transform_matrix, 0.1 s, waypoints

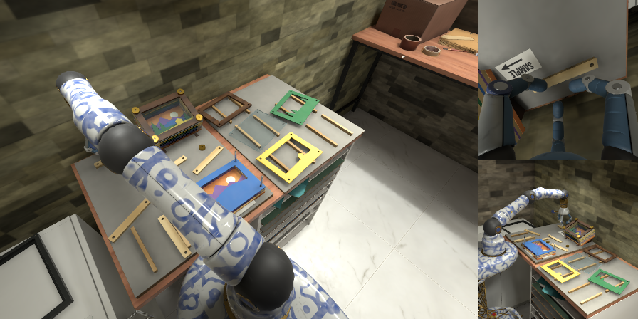R 703 99 69, 7 -1 -100, 82 57 5, 38, tips 0 -27 133, 23 13 133, -23 13 132. Base. Camera 0 103 664, 50 -40 -77, -63 -78 0
matrix: -0.572 0.817 0.074 0.703 0.819 0.574 -0.010 0.099 -0.051 0.055 -0.997 0.069; gripper: 0.038; thumb: 0.000 -0.027 0.133; index: 0.023 0.013 0.133; middle: -0.023 0.013 0.132
base: 0.000 0.000 0.000

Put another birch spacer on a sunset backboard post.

matrix: -0.233 0.969 0.085 0.712 0.972 0.235 -0.007 0.097 -0.027 0.081 -0.996 0.059; thumb: 0.000 -0.027 0.132; index: 0.024 0.014 0.133; middle: -0.023 0.014 0.133
base: 0.000 0.000 -0.001
